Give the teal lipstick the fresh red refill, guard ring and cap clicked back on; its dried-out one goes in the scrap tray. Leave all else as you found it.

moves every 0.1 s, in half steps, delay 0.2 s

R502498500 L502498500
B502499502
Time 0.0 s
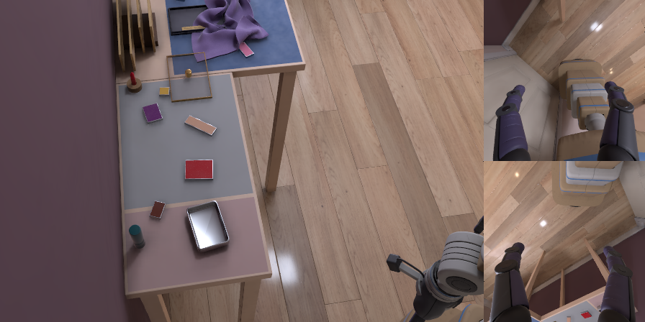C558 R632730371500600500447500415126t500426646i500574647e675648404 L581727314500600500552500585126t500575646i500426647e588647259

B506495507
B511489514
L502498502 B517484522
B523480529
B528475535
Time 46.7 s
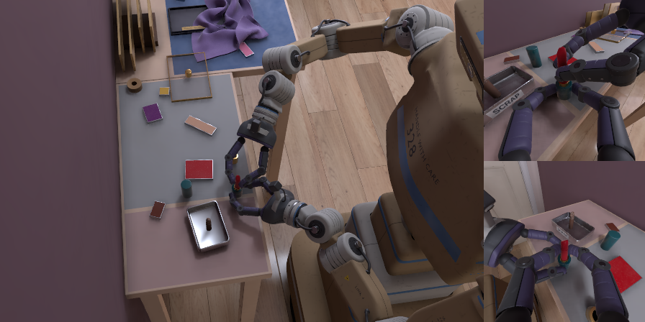C558 R504764399463545419409500542007t500488646i500511646e565745496 L505774398422534553557500583021t500518645i500481646e580755306

R502506498
R502506498
R502506498
R502506498
hold
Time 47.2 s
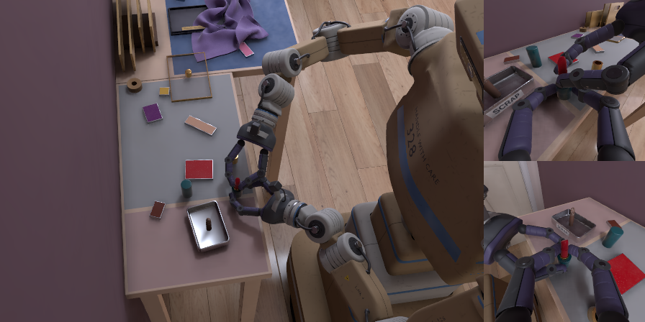C558 R504766399463545419409500542007t500488646i500511646e566746496 L505774398422534553557500583021t500518645i500481646e580755306

hold
L502498498
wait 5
R502496500t500508497i500490497
Rt500502499i500497499
Rt500499500i500501500
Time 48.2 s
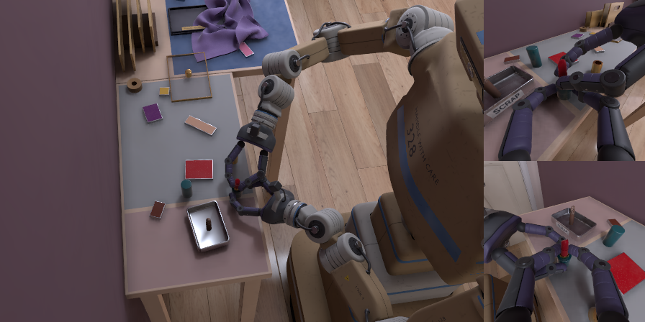C558 R504767399463545419409500542007t500488646i500511646e567747495 L505774398423534553557500582021t500518645i500481646e580755306

R504494502t500496500i500503500
R510486517t500495500i500505500
R515482539t500486499i500514499
R512490565t500489500i500511500
R504500586t500493500
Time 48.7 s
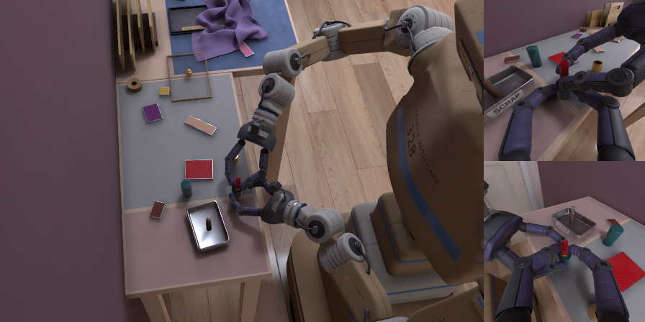C558 R505766401463545419409500542014t500485646i500515647e567746497 L505774398423534553557500582021t500518646i500482646e580755306

R499508595i500502500
R497510591
R497508573
R500504550
R501500524
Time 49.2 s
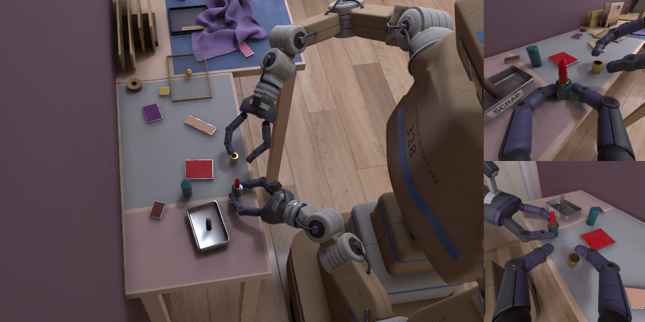C558 R506767422463545419409500542034t500474646i500525647e577737511 L505774398422534553556500583021t500518645i500481646e580755306

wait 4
R502496500
hold
hold
hold
R496510484
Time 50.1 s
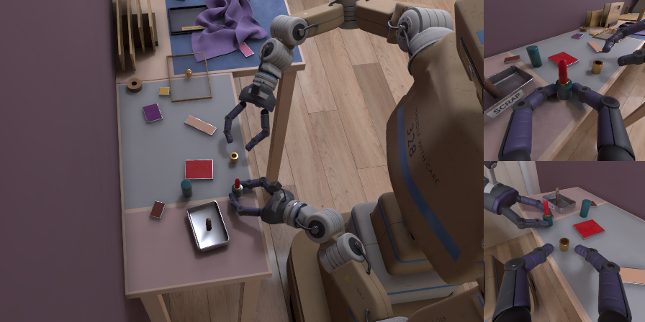C558 R505768430463545419409500542034t500474646i500525647e579734514 L505774398422534553556500583021t500518645i500481646e580755306

R488520469
R486522465 L502498500
R488518469
R494510483500500500500
hold
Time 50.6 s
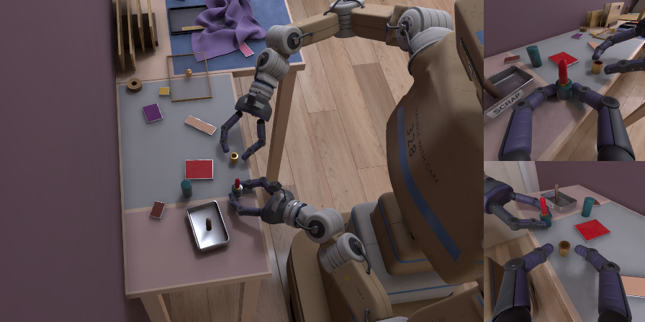C558 R503772424463545419409500541034t500474646i500525647e577739510 L505774398422534553556500583021t500518645i500481646e580755306

hold
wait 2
Rt500505500i500495500
hold
Rt500505500i500495500
Rt500505500i500495500
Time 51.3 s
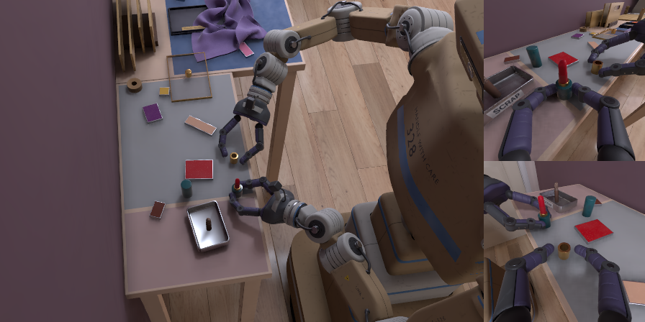C558 R502773423463545419409500541030t500477646i500523647e575740508 L505774398422534553556500583021t500518645i500481646e580755306

Rt500505500i500495500
Rt500505500i500495500
Rt500505500i500495500
Rt500503499i500496499
Rt500506497i500490496
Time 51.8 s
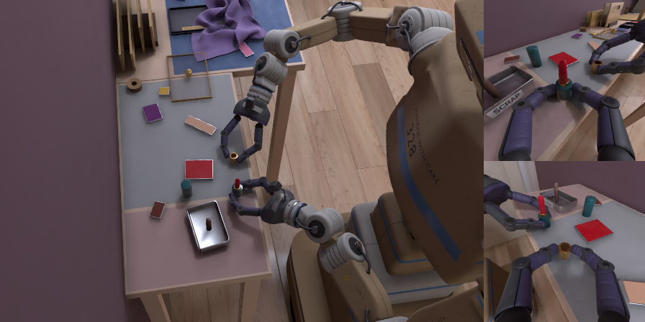C558 R502773423463545419409500541018t500483646i500517647e575740508 L505774398422534553556500583021t500518645i500481646e580755306

Rt500510495i500483492
R504486500
R504464500t500511496
R502442498i500484494
R502428498
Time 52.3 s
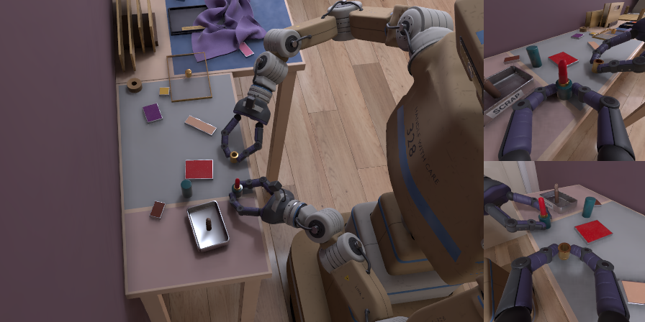C558 R502771423463545419409500541015t500484646i500515646e575740508 L505774398422534553556500583021t500518645i500481646e580755306

R503422488
R505428473
R506448449
R509470424
R512488412
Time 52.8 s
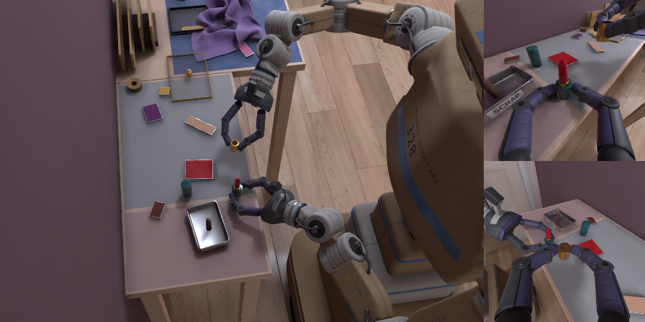C558 R503754419463545419409500542015t500484646i500516646e571735510 L505774398422534553556500583021t500518645i500481646e580755306

R510496416
R509502439
R506510465
R505512487
R503506496
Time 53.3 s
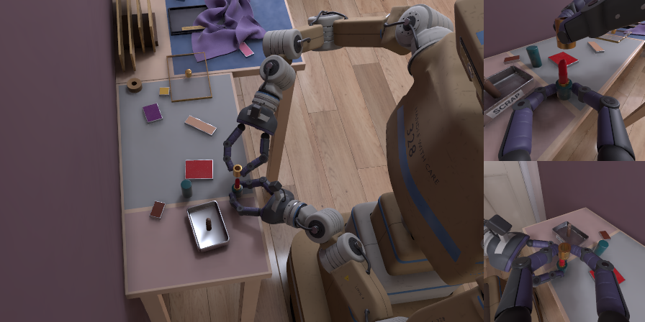C558 R504753401463545419409500541015t500484646i500516646e561740498 L505774398423534553557500583021t500518645i500481646e580755306

hold
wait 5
R502500498
R502504498
R502508498
R502510498
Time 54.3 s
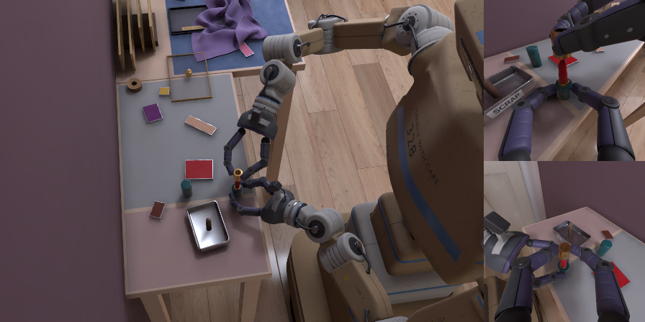C558 R504755400463545419409500541015t500484646i500516646e562742496 L505774398422534553556500583021t500518645i500481646e580755306

R502514498
R502518498
R502518500
R502516500
R504512498
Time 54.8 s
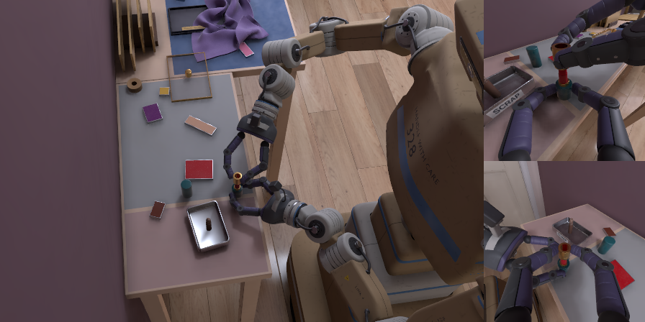C558 R504759399463545419409500541015t500484646i500516646e563743496 L505774398423534553556500583021t500518645i500481646e580755306

R504506498
hold
R502498498
hold
hold
hold
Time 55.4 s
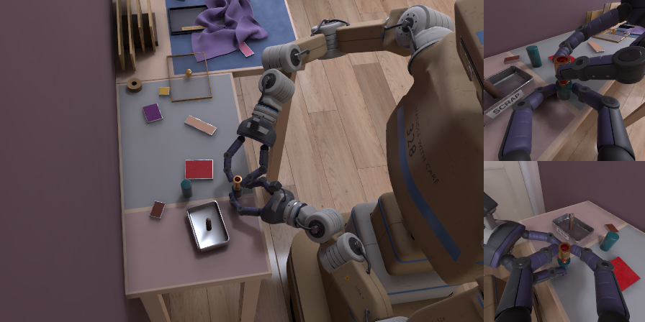C558 R504762399463545419409500541015t500484646i500516646e565745496 L505774398422534553556500583021t500518645i500481646e580755306

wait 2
R502498500
hold
R502500500
R502504500
R502506498
R502506498
R502496500
hold
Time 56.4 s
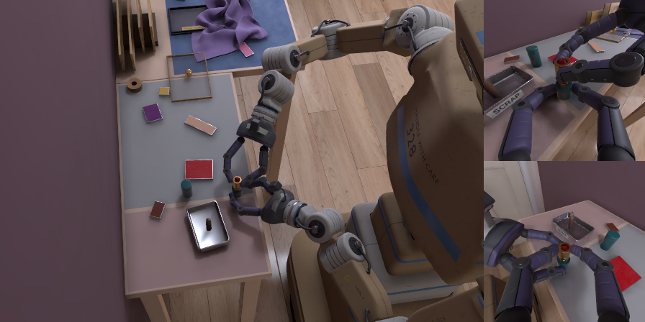C558 R504763400463545419409500541015t500484646i500516646e565745496 L505774398422534553556500583021t500518645i500481646e580755306

hold
R504498498
hold
hold
R502496498
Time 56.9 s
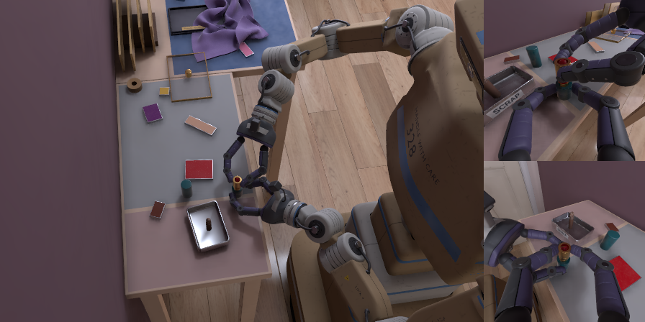C558 R504763400463545419409500541015t500484646i500516646e565745496 L505774398422534553556500583021t500518645i500481646e580755306

R504494498
R504496498
R502498498
R500500498
hold
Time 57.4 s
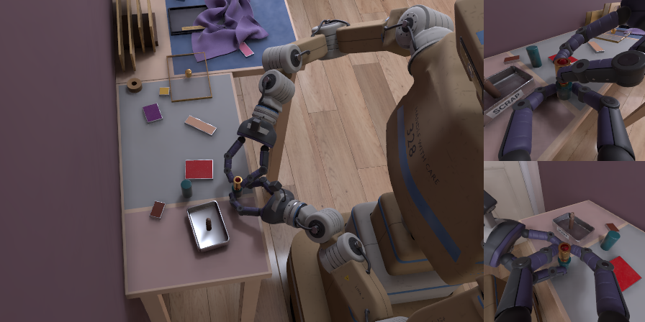C558 R505763399463545419409500541015t500484646i500516646e565745496 L505774398422534553556500583021t500518645i500481646e580755306

R502498498
R504498498
R506498499
hold
R502498502
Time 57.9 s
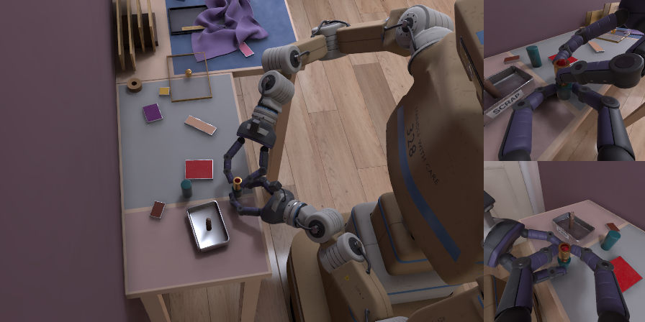C558 R504763399463545419409500541015t500484646i500516646e565745496 L505774398422534553556500583021t500518645i500481646e580755306

R500498502
R500500500
R502502496
hold
hold
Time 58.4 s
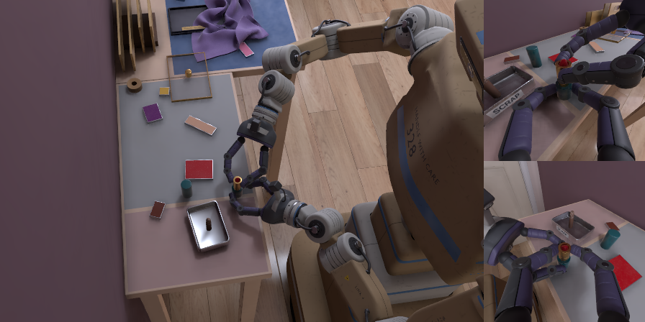C558 R504764400463545419409500541015t500484646i500516646e566745496 L505774398422534553556500583021t500518645i500481646e580755306

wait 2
R502498498
R502500496
R502504496
R502506498
R502508500
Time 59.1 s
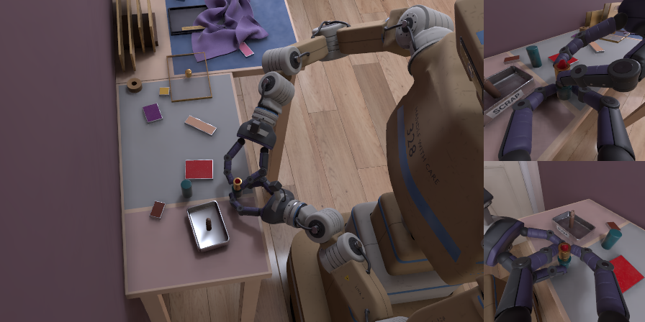C558 R504764399463545419409500541015t500484646i500516646e566746495 L505774398422534553556500583021t500518645i500481646e580755306

R502496500
hold
hold
hold
hold
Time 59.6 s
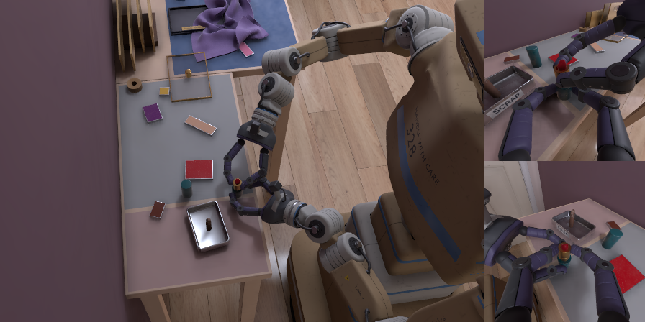C558 R504765399463545419409500541015t500484646i500516646e566746495 L505774398423534553556500583020t500518645i500481646e580755306

hold
R502498500492500501500
R502498502486500504500
R502500502490500503500
hold
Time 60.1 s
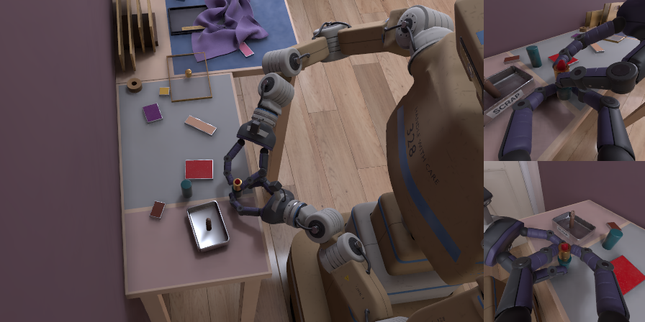C558 R504765399463542417409501541015t500484646i500516646e567747495 L505774398423534553557500582021t500518645i500481646e580755306

R502500498
R504500498
hold
R504500502
R502500502
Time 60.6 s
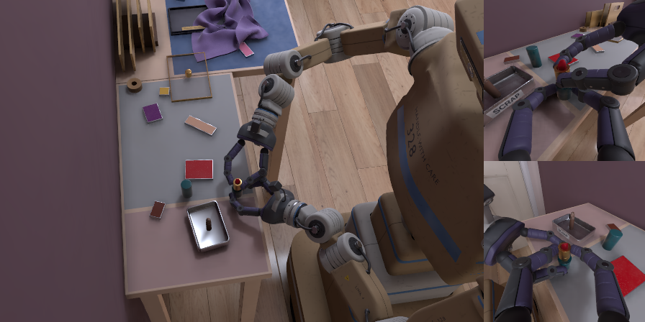C558 R505765399463539416409501541015t500484646i500516646e569748496 L505774398423534553557500583021t500518645i500481646e580755306

R500500502
R500500498
R500498496
R502498496
R504500498
